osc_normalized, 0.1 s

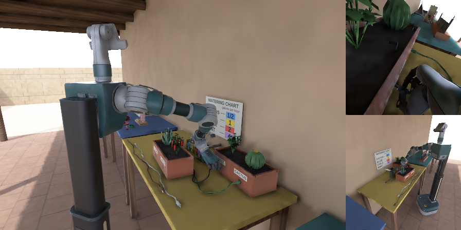R 481 -452 29, 25 -25 -94, -73 -69 -1, 1, tips 19 35 106, 19 58 107, 6 45 63, -10 43 55, -22 42 51. Base. Camera -608 -580 626, 91 35 -23, 36 -93 -1

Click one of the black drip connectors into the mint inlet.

[-0.006, -0.007, -0.013, 0.000, 0.000, 0.000, 1.00, 0.000, -0.019, 0.006, 0.000, 0.012, 0.006, 0.000, 0.000, 0.000, 0.000, 0.000, 0.000, 0.000, 0.000, 0.000, 0.000, 0.000, 0.000]
